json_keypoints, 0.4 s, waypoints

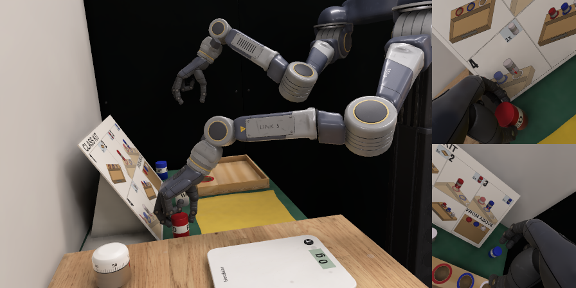R 594 -181 296, 0 0 -100, 100 -9 0, 54, tips 15 12 124, 24 81 125, 6 81 125, -10 40 66, -21 39 59. L 676 190 57, 0 0 -100, -100 6 0, 37, tips 15 -20 125, 24 -72 126, 6 -71 126, -10 -41 66, -21 -39 60. Base. Camera 681 945 422, -14 -96 -24, -99 16 -7
{"right": {"points": [593.2, -180.4, 416.5, 556.8, -177.5, 296.3, 630.6, -184.3, 296.6], "thumb": [15.1, 12.2, 124.4], "index": [23.8, 81.3, 125.3], "middle": [6.4, 81.2, 125.4], "ring": [-10.3, 39.7, 65.6], "little": [-21.2, 39.1, 59.5]}, "left": {"points": [675.7, 190.4, 176.9, 647.6, 191.9, 56.8, 704.2, 188.4, 56.9], "thumb": [15.3, -19.7, 124.6], "index": [23.9, -71.7, 125.5], "middle": [6.0, -71.3, 125.6], "ring": [-10.3, -40.6, 66.2], "little": [-21.1, -39.0, 59.9]}, "base": [0.0, 0.0, 0.000]}

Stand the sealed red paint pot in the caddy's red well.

{"right": {"points": [593.3, -180.3, 416.5, 556.7, -177.3, 296.3, 630.8, -184.2, 296.6], "thumb": [15.2, 12.0, 124.4], "index": [23.8, 81.0, 125.3], "middle": [5.6, 81.5, 125.4], "ring": [-10.4, 39.8, 65.6], "little": [-21.5, 39.1, 60.1]}, "left": {"points": [676.2, 191.1, 185.9, 656.8, 191.8, 65.8, 695.9, 189.6, 65.9], "thumb": [17.2, -42.0, 118.6], "index": [22.8, -61.1, 122.5], "middle": [6.0, -60.7, 121.5], "ring": [-10.3, -40.6, 62.4], "little": [-20.2, -39.0, 56.4]}, "base": [-0.1, 0.0, 0.000]}
